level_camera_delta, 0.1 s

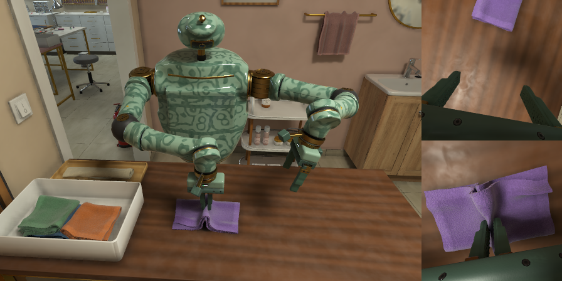R -15 638 657, 1 100 1, -100 1 7, 9. L 241 515 657, -26 97 1, 5 0 100, 100. Base. Camera 686, 0 51 86, 100 0 0

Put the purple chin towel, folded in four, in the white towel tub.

R500472499500500500497 B500500500
